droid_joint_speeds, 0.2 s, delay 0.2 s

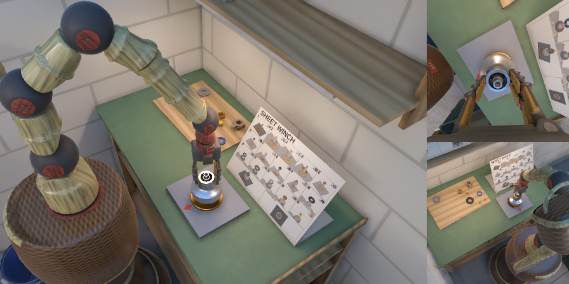R joints 14 1 40 107 0 32 95, 459 -105 138, 0 0 -100, 95 -33 -1, 56. Torso joints 228. Base. Camera 128 -777 1104, 33 61 -72, 88 -47 0

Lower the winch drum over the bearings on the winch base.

[0.00, 0.04, 0.03, -0.01, 0.00, -0.05, 0.00, 0.65, 0.000, 0.000, 0.000, 0.00]
